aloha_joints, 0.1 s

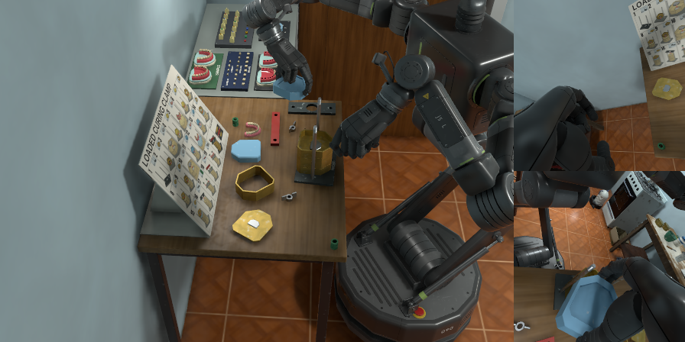R joints 95 59 -81 101 129 -90 -74, 382 -222 236, 1 2 -100, -49 87 1, 84, tips 15 -4 125, 24 95 126, 6 96 126, -10 42 56, -22 42 51. L joints 90 50 -48 120 72 -110 58, 431 214 354, 1 0 -100, -100 0 -1, 19, tips 17 -23 107, 17 -71 108, 6 -43 74, -10 -40 66, -22 -39 59. Torso joints 280. Base. Camera 947 1007 1219, -24 -67 -70, -93 37 -3
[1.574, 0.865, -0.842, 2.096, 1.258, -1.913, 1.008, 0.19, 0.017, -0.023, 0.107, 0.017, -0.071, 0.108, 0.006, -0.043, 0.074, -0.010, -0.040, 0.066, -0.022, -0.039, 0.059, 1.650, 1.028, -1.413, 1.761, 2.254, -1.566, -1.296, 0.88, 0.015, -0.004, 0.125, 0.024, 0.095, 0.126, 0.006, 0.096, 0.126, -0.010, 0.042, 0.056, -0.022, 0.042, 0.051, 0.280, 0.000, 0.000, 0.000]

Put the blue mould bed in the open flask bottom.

[1.566, 0.868, -0.843, 2.100, 1.255, -1.907, 1.009, 0.19, 0.017, -0.023, 0.108, 0.017, -0.070, 0.108, 0.006, -0.043, 0.074, -0.010, -0.040, 0.066, -0.021, -0.039, 0.060, 1.725, 0.868, -1.399, 1.738, 2.328, -1.649, -1.306, 0.73, 0.017, 0.026, 0.125, 0.023, 0.078, 0.127, 0.006, 0.083, 0.126, -0.010, 0.043, 0.056, -0.022, 0.042, 0.051, 0.282, 0.000, 0.000, 0.000]
